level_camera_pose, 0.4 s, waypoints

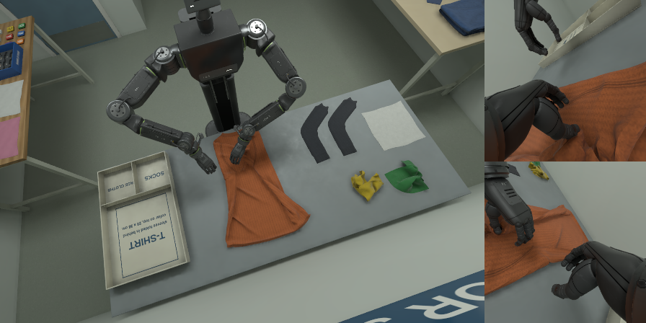R -238 1055 378, 0 100 0, 74 0 -67, 35, tips 13 15 105, 17 63 105, 3 63 105, -11 63 102, -23 65 91. L -114 1139 453, -8 99 -12, 56 14 81, 41, tips 13 -13 104, 18 -66 105, 3 -66 105, -11 -66 102, -24 -67 92. Base. Camera 1187, -6 93 35, 100 7 0
R440764344500600500574500433035t500500500i500500500m500500500r500500500l500500500 L471785363492599488556514581041t500500500i500500500m500500500r500500500l500500500 B500500500

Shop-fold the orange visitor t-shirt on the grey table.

R440764344500600500574500433036l499500500 L466777361490599486557517580041i501500499r501501500 B499500500
